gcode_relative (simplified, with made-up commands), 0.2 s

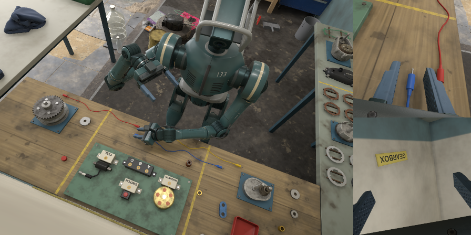R 325 -125 427, 44 87 -20, -90 44 -6, 110. L 375 -241 56, 0 -83 -56, -100 0 0, 34. Base. Camera 777 25 1039, -50 -9 -86, -34 93 10

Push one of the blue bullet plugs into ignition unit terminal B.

T2 G91 G1 X-2.8 Y-0.5 Z-16.7 A0.0 B0.0 C0.0 S25.7
